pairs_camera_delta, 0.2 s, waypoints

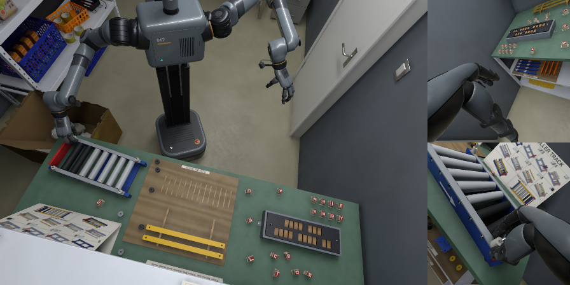R -743 -29 1163, -9 44 89, 13 89 -43, 19, tips 17 29 124, 25 65 125, 6 65 125, -14 42 57. L 318 -249 1099, -9 43 90, -67 -69 26, 96, tips 17 13 122, 29 -106 123, 6 -107 125, -18 -107 121. Base. Camera 1178, 9 -43 -90

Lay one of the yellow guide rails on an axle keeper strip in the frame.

R: position x=+0 y=+0 z=+0 grip=+2 thumb thumb_x=+0 thumb_y=-1 thumb_z=+0 index index_x=+0 index_y=+1 index_z=+0 middle middle_x=+0 middle_y=+1 middle_z=+0 ring ring_x=+0 ring_y=-2 ring_z=+8 | L: position x=+0 y=+0 z=+0 | base forward=+0 left=+0 turn_left=+0.0
